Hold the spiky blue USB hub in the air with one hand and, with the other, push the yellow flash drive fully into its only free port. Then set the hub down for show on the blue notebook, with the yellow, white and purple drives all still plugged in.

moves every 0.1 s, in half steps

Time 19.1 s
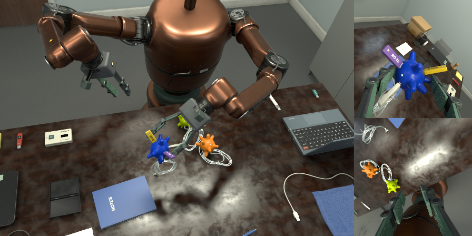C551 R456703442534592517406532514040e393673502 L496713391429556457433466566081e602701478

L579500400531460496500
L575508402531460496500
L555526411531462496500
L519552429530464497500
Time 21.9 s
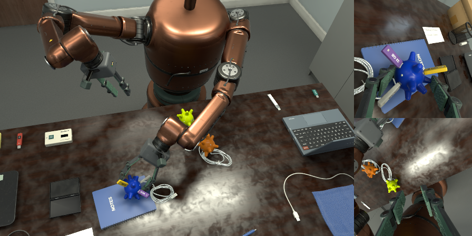C551 R456703443534592518406532514040e393672502 L469763380447571454415455529081e560716478

L501500502501500502540
R501498502
hold
hold
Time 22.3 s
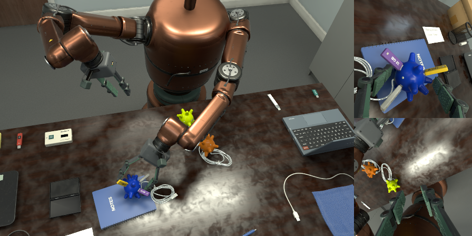C551 R456703443534592517406532514040e393672502 L469763381446571454416455529100e561716478

L500498500
hold
hold
hold
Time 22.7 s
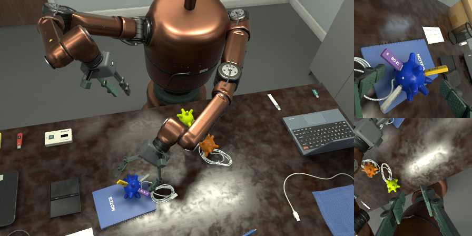C551 R456703443534592517406532514040e393672502 L469763380446571454416455529121e560716478

L508488507
L519472517
L536452529
L550434540
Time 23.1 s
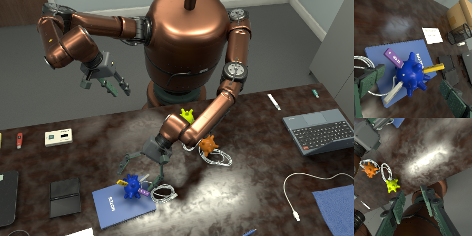C551 R456703443534592518406532514040e393673502 L472759383446571454416455529121e566714477

L552418544
L546404540502502499500
L532400529
L518400518
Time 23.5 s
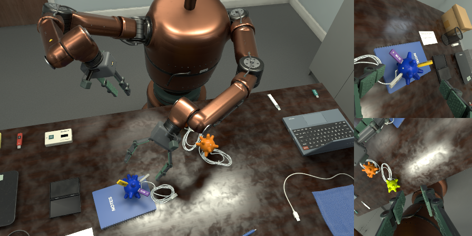C551 R456703443534592518406532514040e393672502 L479745388446571454416455529121e580705475

L509410509
L503422505
L501440502
L501462502
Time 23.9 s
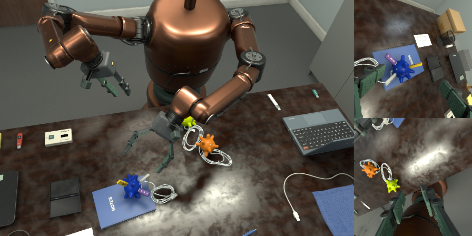C551 R456703443534592518406532514040e393672502 L479733389446571455416455529121e580698476

hold
hold
hold
L500498500
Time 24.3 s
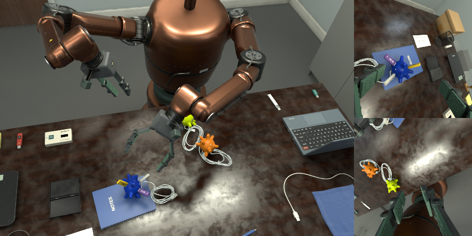C551 R456703443534592518406532514040e393672502 L479732389446571455416455529121e580697476

hold
hold
hold
hold
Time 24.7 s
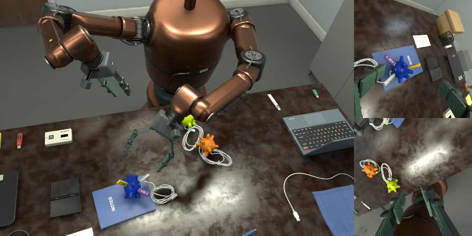C551 R456703443534592517406532514040e393672502 L479732389446571455416455529121e579697476

hold
hold
hold
hold
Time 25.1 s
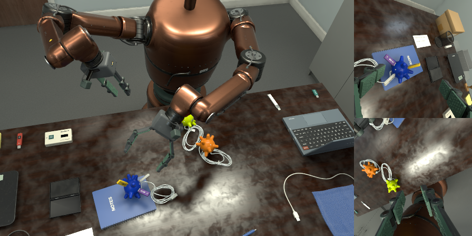C551 R456703443534592517406532514040e393672502 L479732389446571455416455529121e579697476

done
